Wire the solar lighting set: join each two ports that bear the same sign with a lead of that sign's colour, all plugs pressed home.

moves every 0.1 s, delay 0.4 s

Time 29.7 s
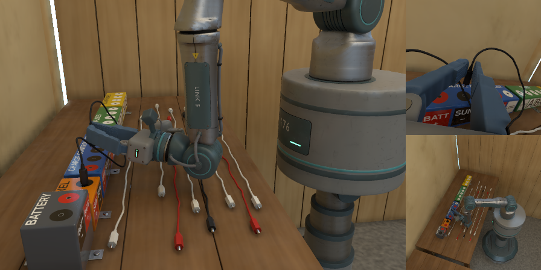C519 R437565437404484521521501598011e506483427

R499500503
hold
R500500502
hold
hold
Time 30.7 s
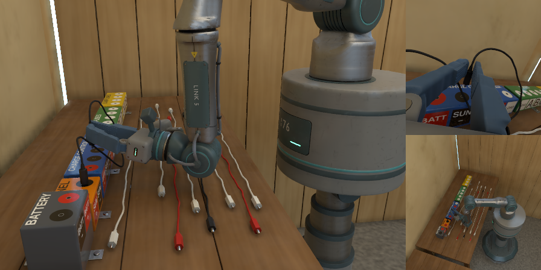C519 R437565438404484521521502598011e506482428

R515506505
R507503510
R492501514
R480501508
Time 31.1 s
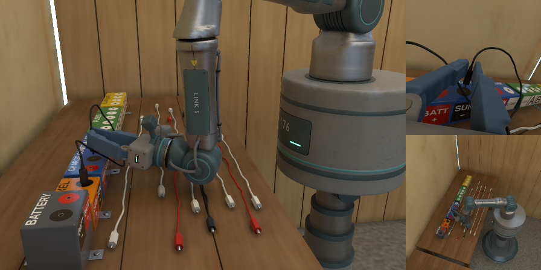C519 R437569437404484521521502598011e505486427

R479500497
R489500485
R500500479
R513500482
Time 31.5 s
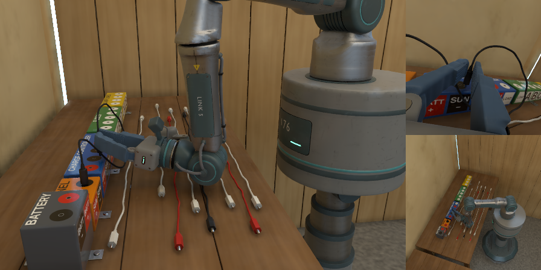C519 R439570441404484521521502598011e504487428

R520500492
R521501504
R514500512
R499499512
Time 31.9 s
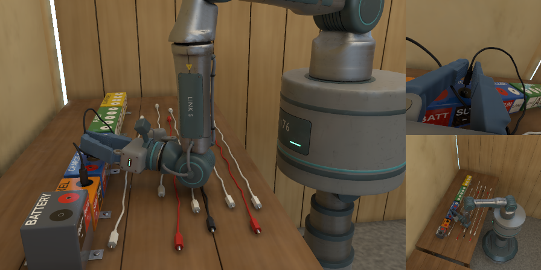C519 R434571436404484521521502598011e504488427

R487498508
R488499503
R496501502
R501502501
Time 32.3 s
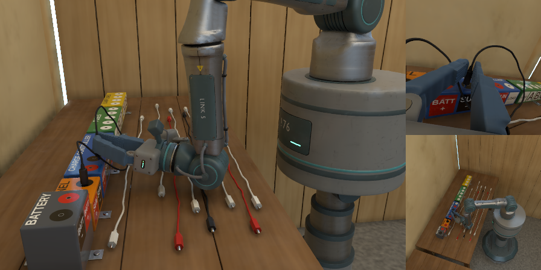C519 R441571436404484521521502598011e507487424

R501503501
R500506501
R501508501
R502509501
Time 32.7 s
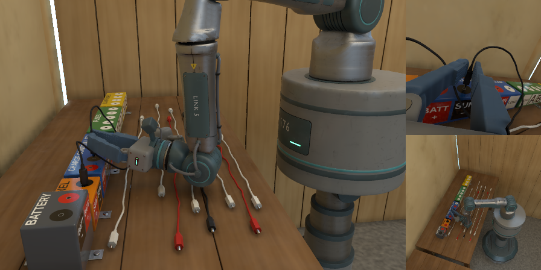C519 R437570438404484521521502598011e505487427

R502512501500500498500
R502514502500500497500
R502515502
R502513502500500497500
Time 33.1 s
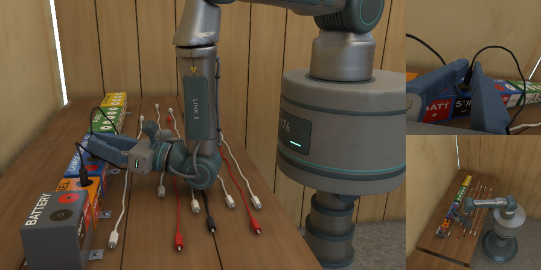C519 R437571438404483521521502598011e505489427

hold
hold
hold
R501507502501500498500
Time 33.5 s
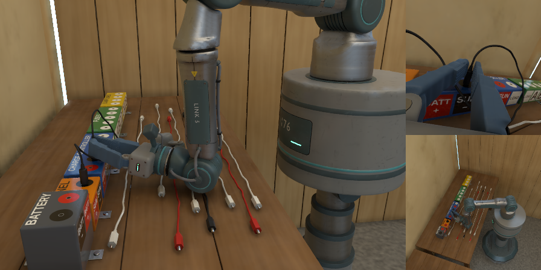C519 R437573438404483521521503598011e504491427

R500504501501500499510
R500503502501500499509
hold
hold
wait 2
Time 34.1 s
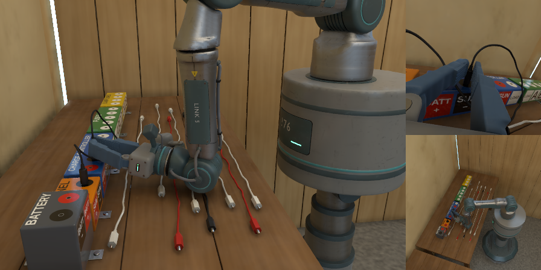C519 R437574437404484521521502598011e504491427

hold
hold
hold
R501501500
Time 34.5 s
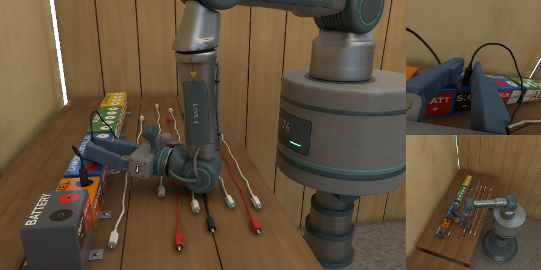C519 R437574438403485521521501598020e504491427

hold
R501501500
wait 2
R513499499499500496500
R525497496497500492480
R533496494492503488500
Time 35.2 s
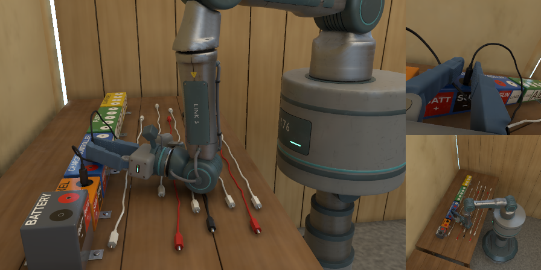C519 R437574438403485521521501598020e504491427

R534496492486507486500
R535494489480510484500
R536491485476512483500
R532487480474513483500
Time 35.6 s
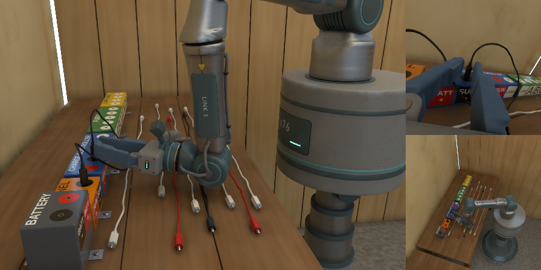C519 R443574436403492521521503598020e507487424

R526485475473513483500
R517485469472512483500
R511488465472512483500
R503494462472511484500
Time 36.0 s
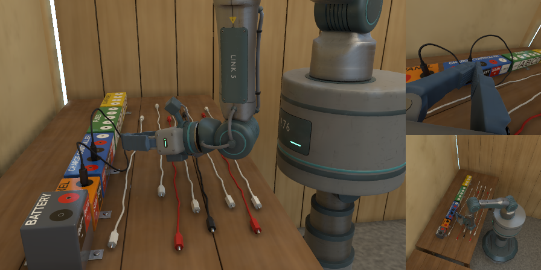C519 R457570431408521533537523590000e521467416

R496501459472511484500
R491510460472511484500
R489517462472511484500
R490525467471510484500
